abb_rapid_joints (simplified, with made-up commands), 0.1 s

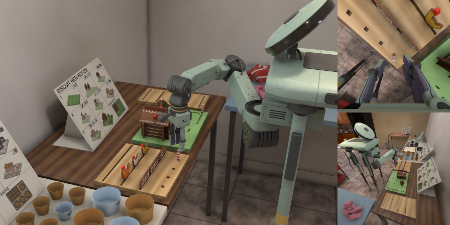R joints 64 108 -66 134 -60 94 30, 528 46 95, 0 0 -100, 70 -72 0, 46. Torso joints 557. Base. Camera 116 1370 926, 29 -85 -45, -95 -33 1
MoveAbsJ [64.2,108.4,-66.3,133.6,-60.4,93.7,29.9], v10, fine, tool0;
g_MoveTo 46.0;
Set_torso [556.7];
Set_base [0.0,0.0,0.0];

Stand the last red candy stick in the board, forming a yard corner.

MoveAbsJ [64.4,107.6,-67.9,134.6,-62.0,92.6,30.0], v80, fine, tool0;
Set_base [0.1,0.0,0.0];
